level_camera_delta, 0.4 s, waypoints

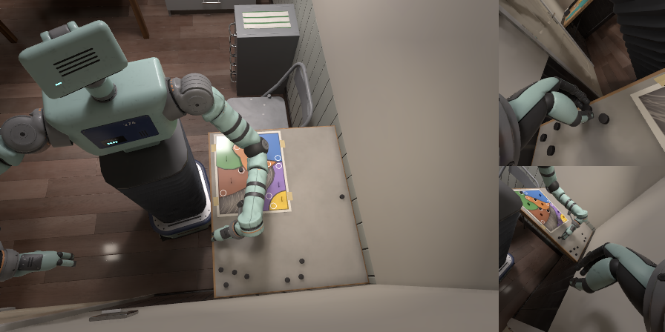R -438 778 39, 1 100 0, 100 -1 4, 15, tips 13 25 105, 18 53 105, 3 54 105. L -58 1088 150, -5 100 8, 92 2 39, 12, tips 13 -28 104, 20 -51 105, 5 -53 105. Base. Camera 1137, 4 93 36, 100 -4 0

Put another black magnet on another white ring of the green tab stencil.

R500500501500500500499t500501500m500500500 L495491601500500500488t500494498i500502499m500504498
